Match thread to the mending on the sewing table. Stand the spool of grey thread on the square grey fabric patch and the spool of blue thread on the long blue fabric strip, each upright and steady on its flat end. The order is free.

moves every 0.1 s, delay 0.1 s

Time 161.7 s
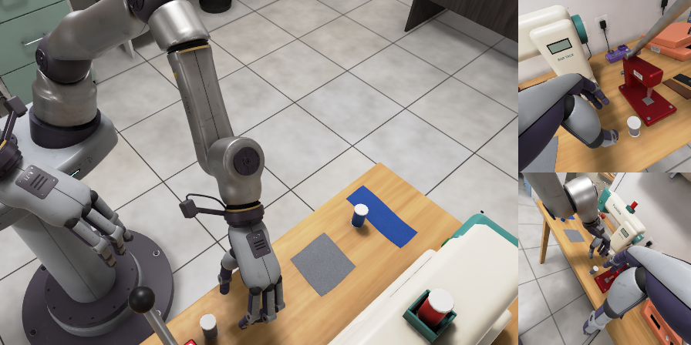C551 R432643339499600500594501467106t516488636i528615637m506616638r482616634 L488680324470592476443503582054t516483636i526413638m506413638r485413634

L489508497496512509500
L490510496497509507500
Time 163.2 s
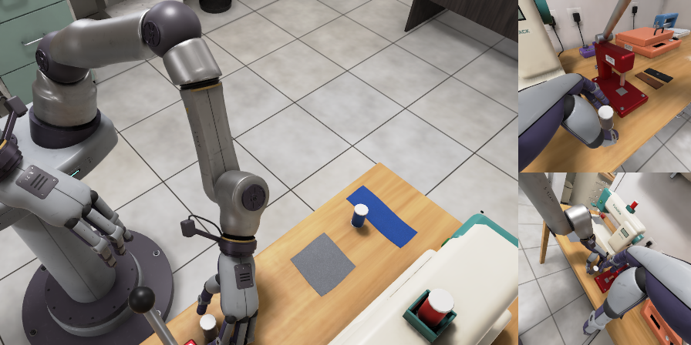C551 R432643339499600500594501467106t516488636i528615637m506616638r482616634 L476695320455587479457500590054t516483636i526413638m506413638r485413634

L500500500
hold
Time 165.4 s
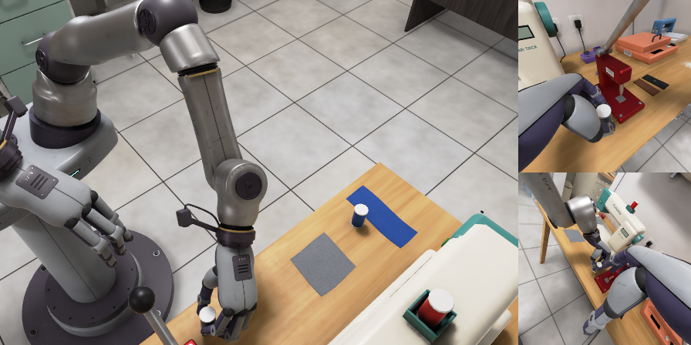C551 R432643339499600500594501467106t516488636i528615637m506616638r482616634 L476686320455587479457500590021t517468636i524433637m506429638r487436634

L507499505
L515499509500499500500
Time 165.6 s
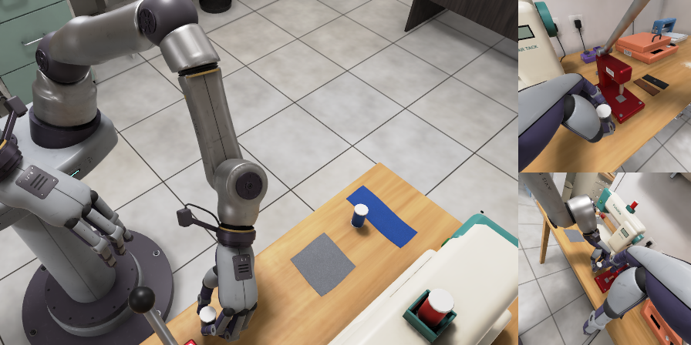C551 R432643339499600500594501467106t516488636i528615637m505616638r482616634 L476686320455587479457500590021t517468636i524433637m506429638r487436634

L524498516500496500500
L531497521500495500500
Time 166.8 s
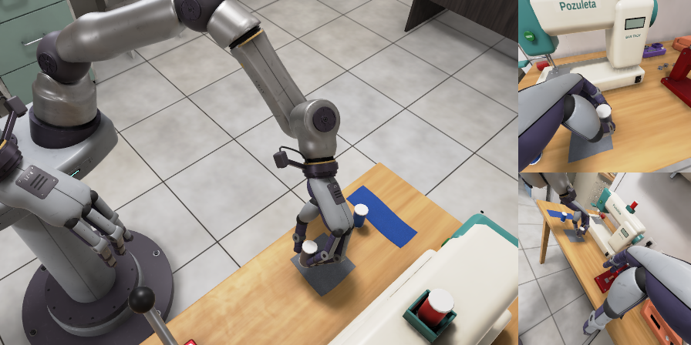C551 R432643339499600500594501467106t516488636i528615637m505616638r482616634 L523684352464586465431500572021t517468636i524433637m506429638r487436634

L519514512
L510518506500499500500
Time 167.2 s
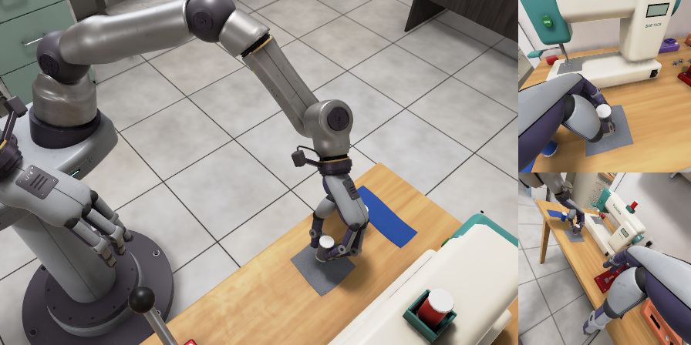C551 R432643339499600500594501467106t516488636i528615637m506616638r482616634 L531691356465586464429500570021t517468636i524433637m506429638r487436634

L500513499
L500509500
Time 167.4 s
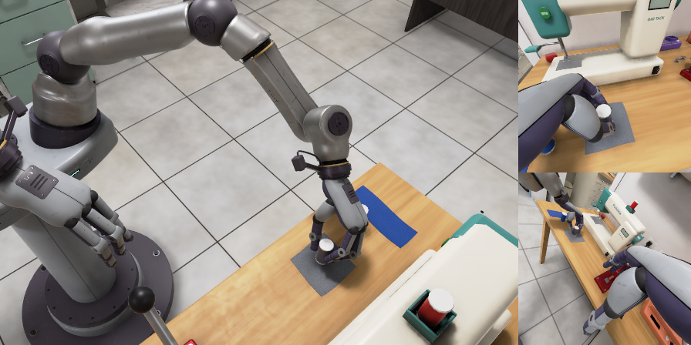C551 R432643339499600500594501467106t516488636i528615637m506616638r482616634 L531694356465586464429500570021t517468636i524433637m506429638r487436634

L500504500
hold
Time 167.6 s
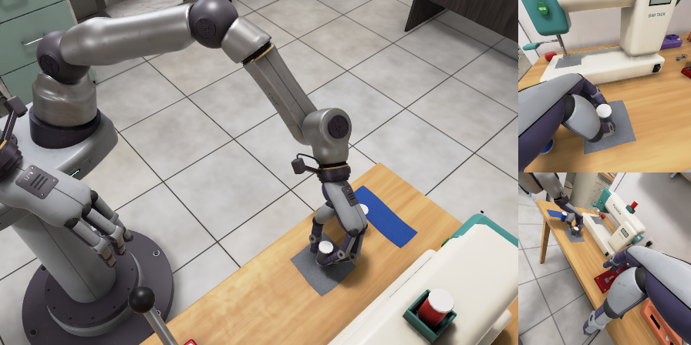C551 R432643339499600500594501467106t516488636i528615637m506616638r482616634 L531695356465587464429500570021t517468636i524433637m506429638r487436634

Lt499490498m500505499
L499502500t499488497i500507498m500506498
Lt499490498i500505499m500504499
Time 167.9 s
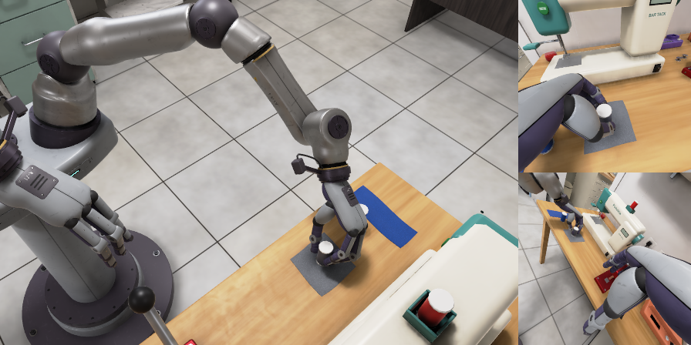C551 R432643339499600500594501467106t516488636i528615637m506616638r482616634 L531695356465587464429500570021t517468636i524433637m506429638r487436634

Lt500497499i500502499m500501499
Lt500501500i500499500m500499500r500499500
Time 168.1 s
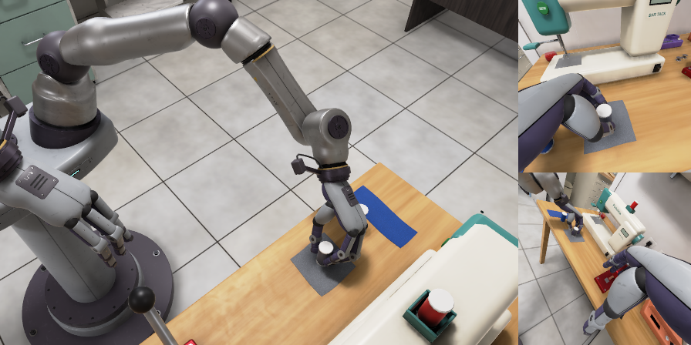C551 R432643339499600500594501467106t516488636i528615637m506616638r482616634 L531695356465587464429500570021t517468636i524432638m506429638r487436634

Lt500502500i500499500m500499500r500498500
Lt500502500i500498500m500498500r500497500
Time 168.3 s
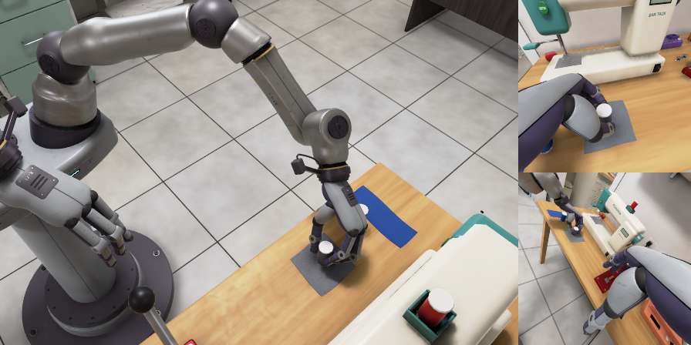C551 R432643339499600500594501467106t516488636i528615637m506616638r482616634 L531695356465587464429500570023t517469636i524431638m506428638r487436634

Lt500503500i500497500m500497500r500497500
Lt500506500i501493500m500494500r499493500
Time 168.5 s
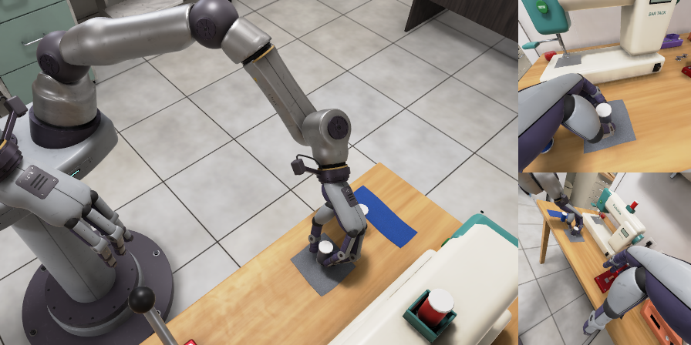C551 R432643339499600500594501467106t516488636i528615637m506616638r482616634 L531696356465587464429500570025t517470636i524430638m506427638r487434634

Lt500511500i501487500m500490500r499484500
Lt500511500i501486500m500489500
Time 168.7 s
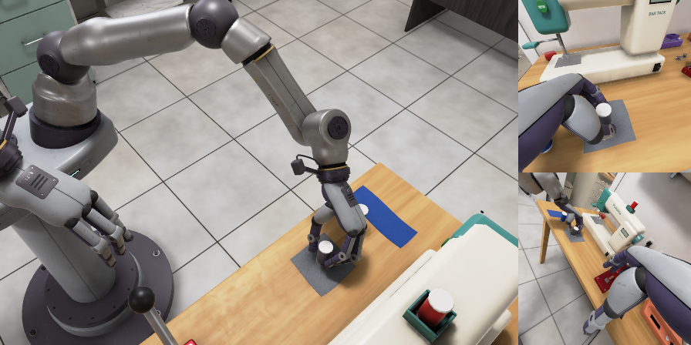C551 R432643339499600500594501467106t516488636i528615637m505616638r482616634 L531696356465587464429500570033t517474636i525426638m505423638r486430634

Lr499489500
Lr499493500
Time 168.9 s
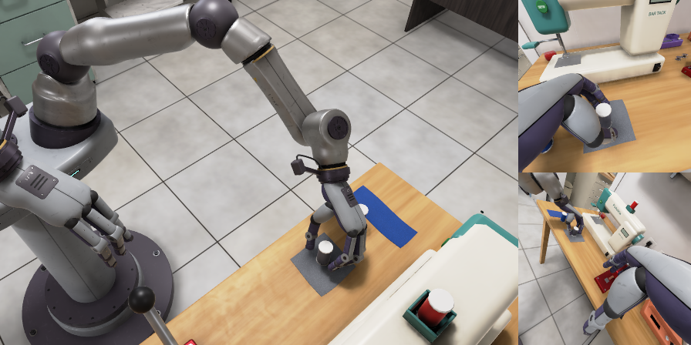C551 R432643339499600500594501467106t516488636i528615637m505616638r482616634 L531696356465587464429500570049t516481636i525416638m505415638r486419634

hold
hold
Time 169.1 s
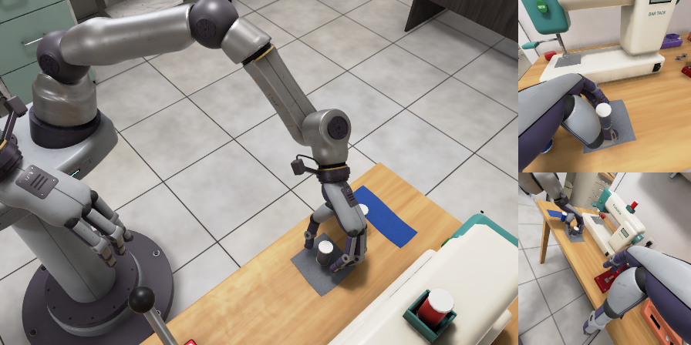C551 R432643339499600500594501467106t516488636i528615637m506616638r482616634 L531696356465587464429500570053t516483636i526414638m506413638r485415634

hold
L500499500
hold
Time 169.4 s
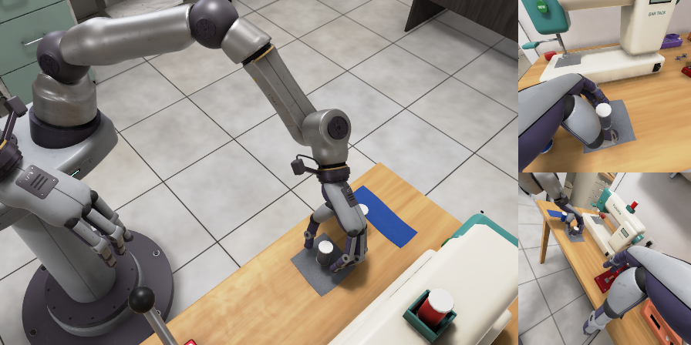C551 R432643339499600500594501467106t516488636i528615637m505616638r482616634 L531696356465587464429500570054t516484636i526414638m505413638r485413634

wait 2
L500499500
hold
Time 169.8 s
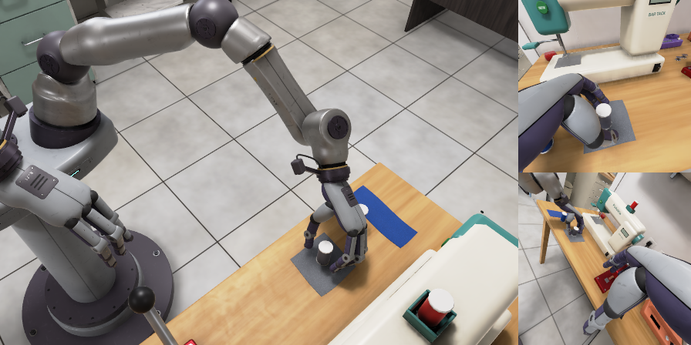C551 R432643339499600500594501467106t516488636i528615637m505616638r482616634 L531695356465587464429500570054t516484636i526414638m506413638r485413634

hold
hold
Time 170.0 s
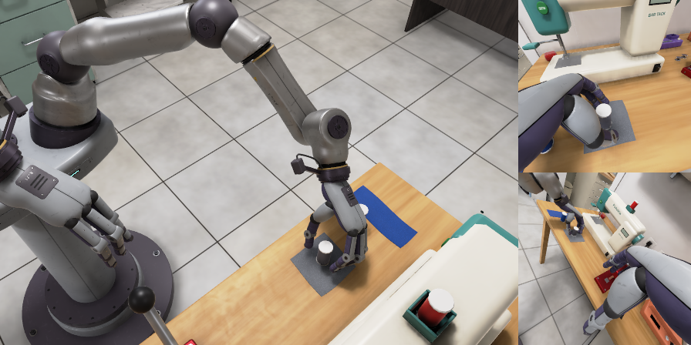C551 R432643339499600500594501467106t516488636i528615637m505616638r482616634 L531695356465587464429500570054t516484636i526414638m505413638r485413634

L503493503
L506485506
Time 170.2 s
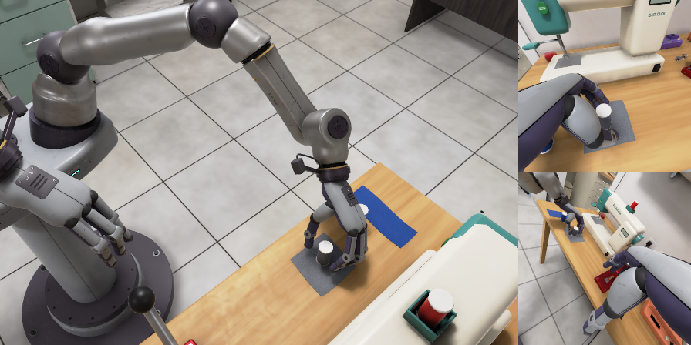C551 R432643339499600500594501467106t516488636i528615637m506616638r482616634 L531695356465587464429500570054t516484636i526414638m506413638r485413634

L510476510500498500500
L513471514500497500500
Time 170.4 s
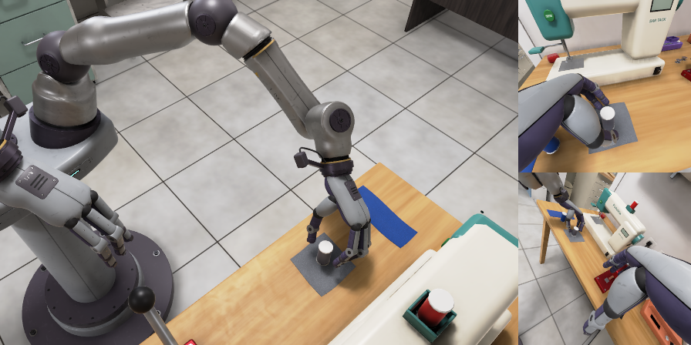C551 R432643339499600500594501467106t516488636i528615637m505616638r482616634 L532691358465587464429500570054t516484636i526414638m506413638r485413634

L518472520500494500500
L522477526500490500500
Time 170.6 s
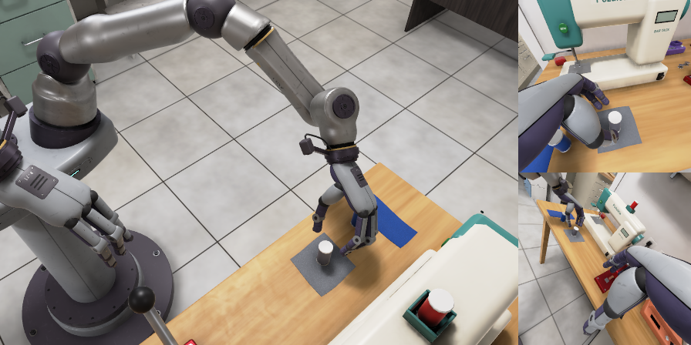C551 R432643339499600500594501467106t516488636i528615637m506616638r482616634 L535684361466587463427500568054t517484636i526414638m505413638r485413634

L525485532500487500500
L528491537500486500500
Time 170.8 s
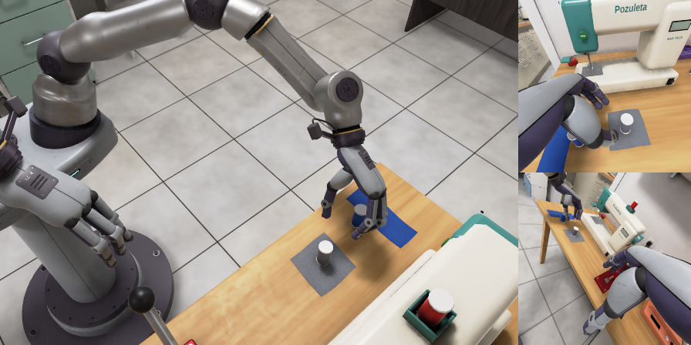C551 R432643339499600500594501467106t516488636i528615637m506616638r482616634 L541680367470587460421500561054t517484636i526414638m505413638r485413634

L527497537500487500500
L526501534500488500500
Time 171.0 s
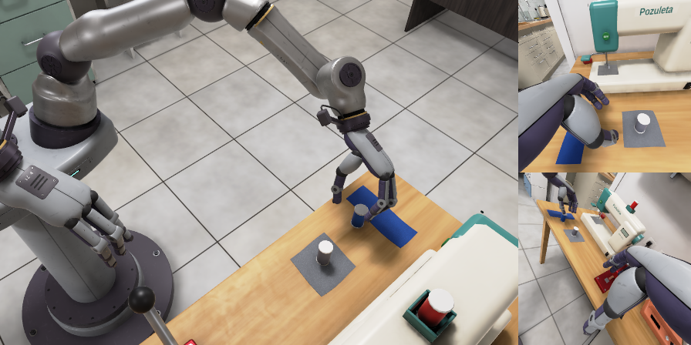C551 R432643339499600500594501467106t516488636i528615637m506616638r482616634 L547678376474587457415500552054t517484636i526414638m506413638r485413634

L521507526500491500500
L516512518501494500500
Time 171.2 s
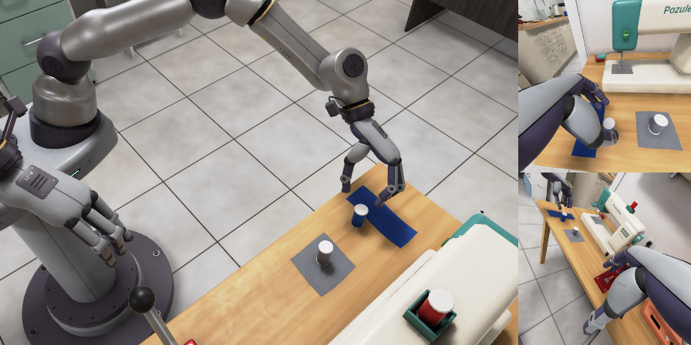C551 R432643339499600500594501467106t516488636i528615637m505616638r482616634 L553679383478586455411500545054t517484636i526414638m505413638r485413634

L508515506
L502514499
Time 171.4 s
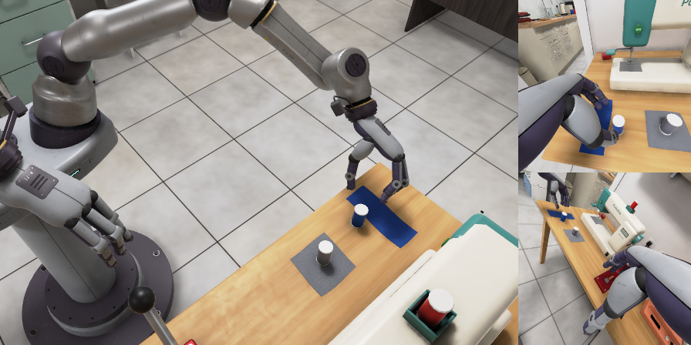C551 R432643339499600500594501467106t516488636i528615637m506616638r482616634 L556682386479587455409500542054t517484636i526414638m506413638r485413634

L499509497
hold
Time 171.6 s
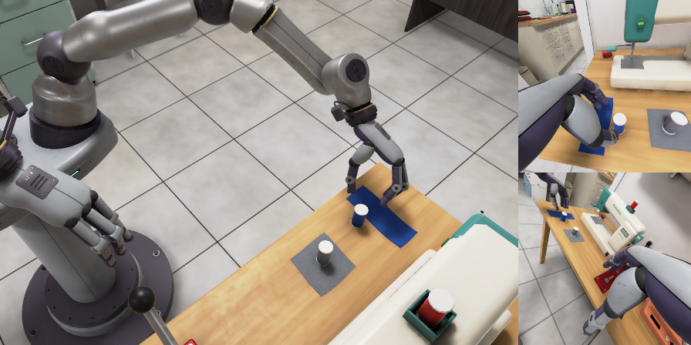C551 R432643339499600500594501467106t516488636i528615637m506616638r482616634 L556685385479587455409500542054t517484636i526414638m505413638r485413634

hold
hold
L497506496
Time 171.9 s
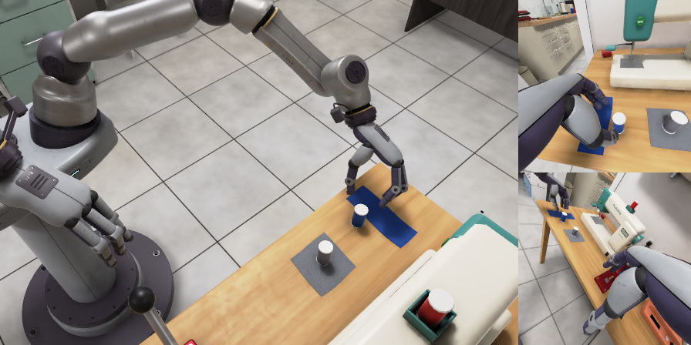C551 R432643339499600500594501467106t516488636i528615637m505616638r482616634 L556685385479587455409500542054t517484636i526414638m506413638r485413634

L494512492
L493518488
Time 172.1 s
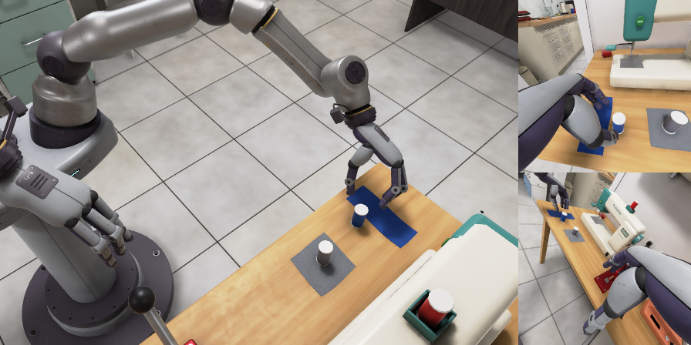C551 R432643339499600500594501467106t516488636i528615637m505616638r482616634 L555686384479587455409500542054t517484636i526414638m506413638r485413634

L493520487
L494518490
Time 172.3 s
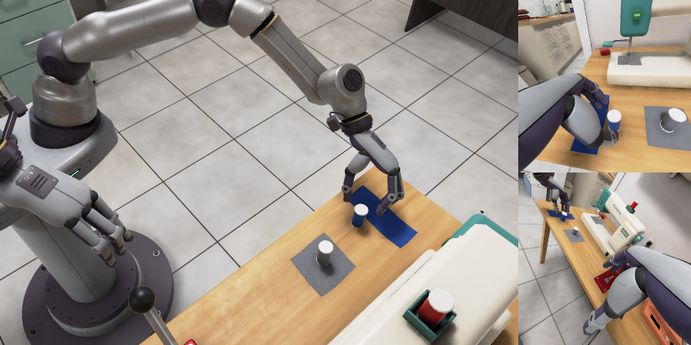C551 R432643339499600500594501467106t516488636i528615637m506616638r482616634 L554690382479587455409500542054t517484636i526414638m506413638r485413634

L496513494
L499507497
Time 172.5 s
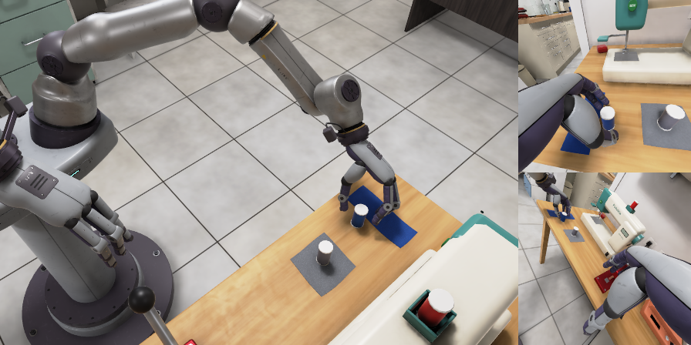C551 R432643339499600500594501467106t516488636i528615637m506616638r482616634 L552694380479587455409500542054t517484636i526414638m505413638r485413634

hold
hold
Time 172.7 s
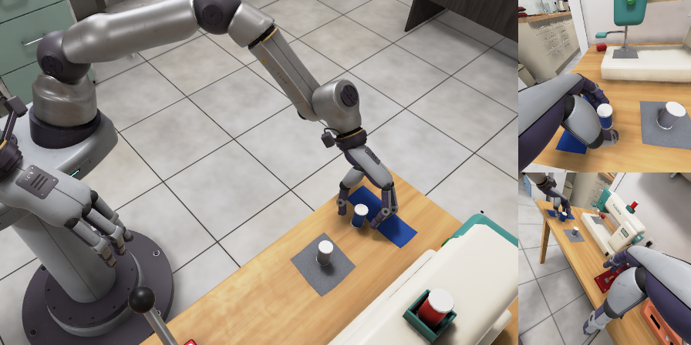C551 R432643339499600500594501467106t516488636i528615637m506616638r482616634 L552695379479587455409500542054t517484636i526414638m505413638r485413634

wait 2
Lt500497500i500502500m500503500r500503500
Lt500491500i499508500m500508500r501509500
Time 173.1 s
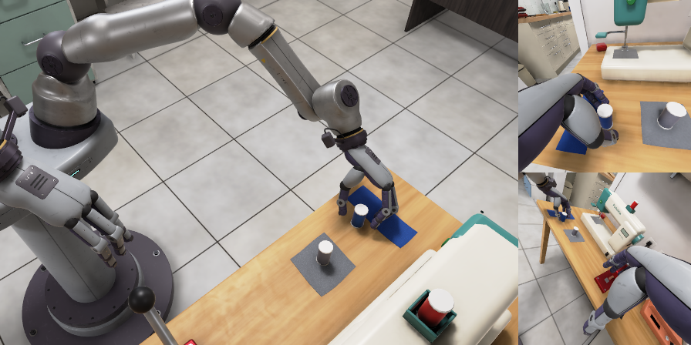C551 R432643339499600500594501467106t516488636i528615637m506616638r482616634 L552695379479587455409500542054t517484636i526414638m505413638r485413634

Lt500488500i499511500m500512500r501513500
Lt500489500i499511500m500512500r501513500
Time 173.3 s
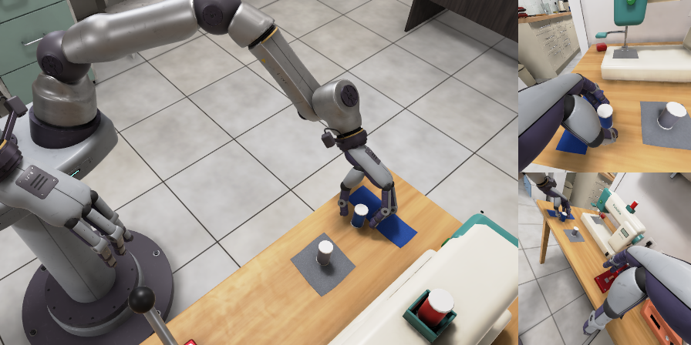C551 R432643339499600500594501467106t516488636i528615637m505616638r482616634 L552695379479587455409500542043t517478636i525419638m505419638r486419634

Lt500491500i499511500m500511500r501506500
Lt500492500i500504500m500505500r501506500
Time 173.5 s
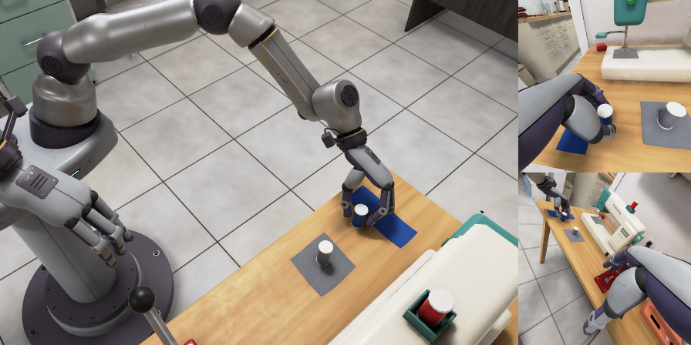C551 R432643339499600500594501467106t516488636i528615637m506616638r482616634 L552695379479587455409500542029t517471636i525426638m506427638r486428634

Lt500502500i500504500m500501500
Lt500500499i500501500m500502499r500505499
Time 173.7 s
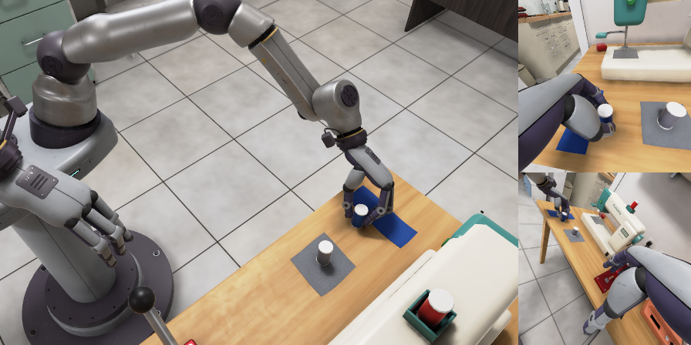C551 R432643339499600500594501467106t516488636i528615637m505616638r482616634 L552695379479587455409500542023t517469637i524429638m505429638r487430634

Lt500493498i500504499m500504498
Lt501486497i500506498m500505498
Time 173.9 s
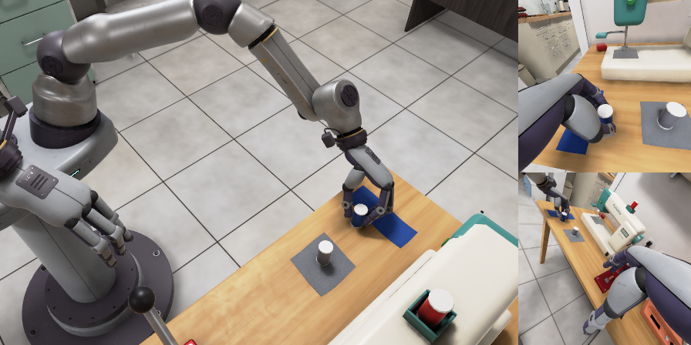C551 R432643339499600500594501467106t516488636i528615637m505616638r482616634 L552695379479587455409500542024t517471636i524431638m506429638r487433634

L500499500t501486497i500507498r500501500
L500491499t501486497i499507498m500507498r500502500
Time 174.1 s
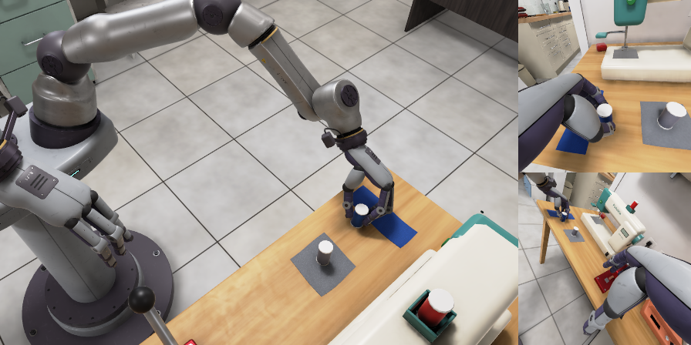C551 R432643339499600500594501467106t516488636i528615637m506616638r482616634 L552695379479587455409500542021t517468636i524431637m505429638r487434633

L500483499t500492498i500505499m500506499
L500480500
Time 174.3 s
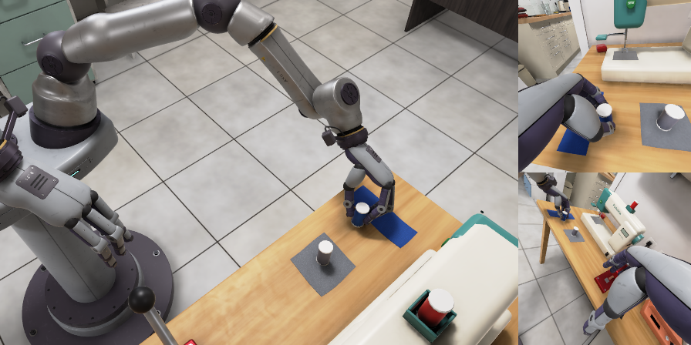C551 R432643339499600500594501467106t516488636i528615637m505616638r482616634 L552693379479587455409500542021t517468636i524431637m506429638r487435633

L500482500
L500488500m500505498
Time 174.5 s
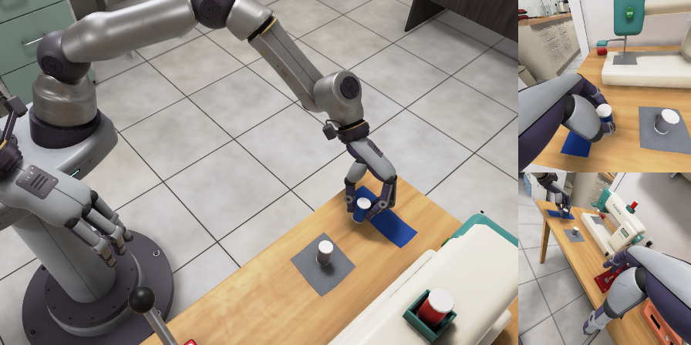C551 R432643339499600500594501467106t516488636i528615637m505616638r482616634 L552688379479587455409500542021t517469636i524432638m506430639r487435633

hold
hold
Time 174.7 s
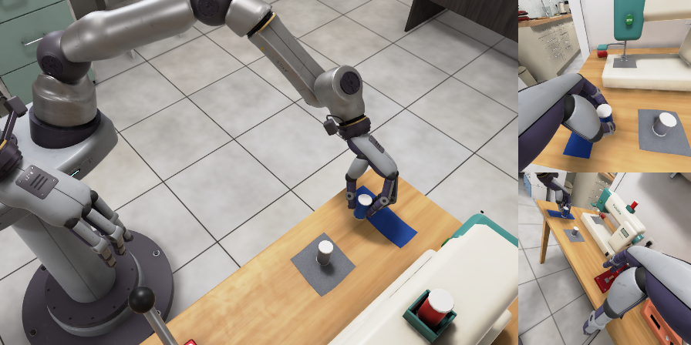C551 R432643339499600500594501467106t516488636i528615637m505616638r482616634 L552686379479587455409500542021t517469636i524432638m505430639r487436633

hold
L508498504499498500500
L517496509499496500500
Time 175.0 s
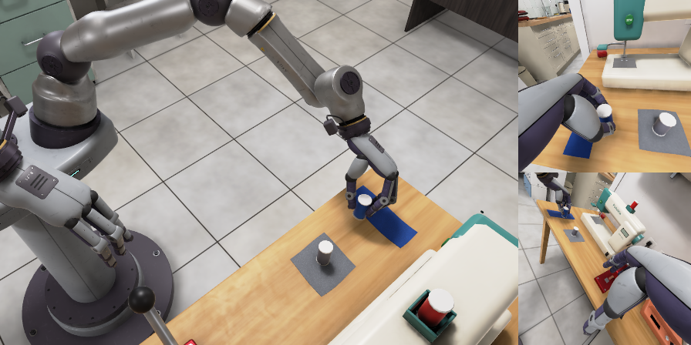C551 R432643339499600500594501467106t516488636i528615637m506616638r482616634 L552686379479587455409500542021t517469636i524432638m506430638r487436633

L525496513500493500500
L529499514500491500500
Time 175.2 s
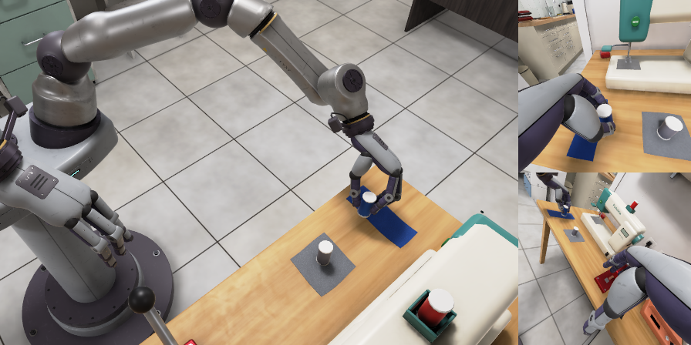C551 R432643339499600500594501467106t516488636i528615637m505616638r482616634 L555686380480586454408500539021t517469636i524432638m505430638r487436633

L523509511500491500500
L513517507500493500500
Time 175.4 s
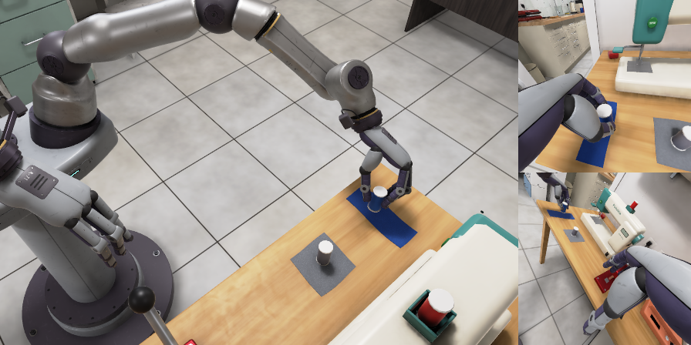C551 R432643339499600500594501467106t516488636i528615637m505616638r482616634 L562685384483587453406500533021t517469636i524432638m506430638r487436633

L505519503500496500500t500489497
L501519501500497500500t499491498
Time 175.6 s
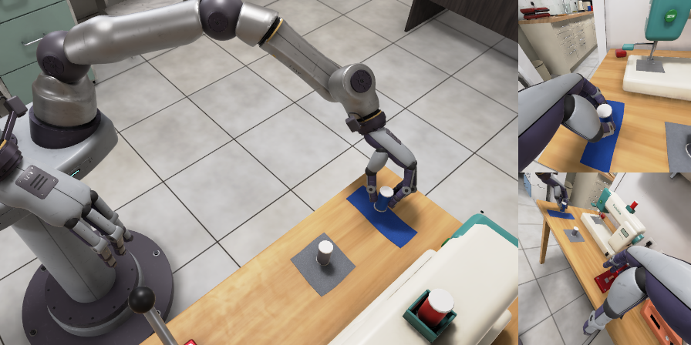C551 R432643339499600500594501467106t516488636i528615637m506616638r482616634 L565689385486586452404500528021t517469636i524432638m505430638r487436633

L500515500
L500511500
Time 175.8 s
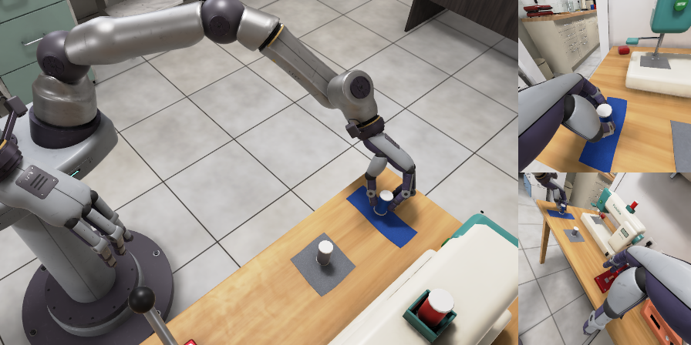C551 R432643339499600500594501467106t516488636i528615637m505616638r482616634 L565693385487586451403499526021t517468636i524432638m506430638r487436633

L500506500
Lt500490498m500505498
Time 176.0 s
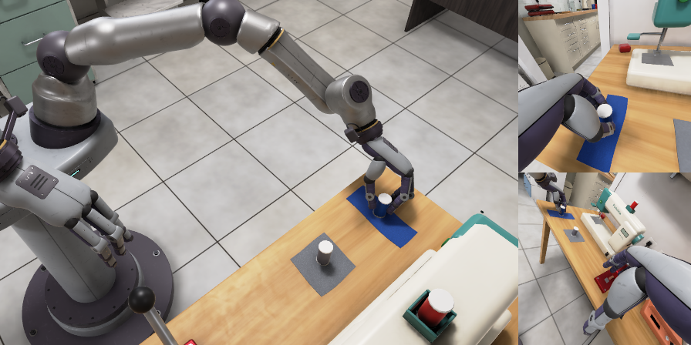C551 R432643339499600500594501467106t516488636i528615637m506616638r482616634 L565695385487586451403500525021t517469636i524432638m506430638r487436633

Lt500488497i500505498m500506498
Lt500486496i500506498
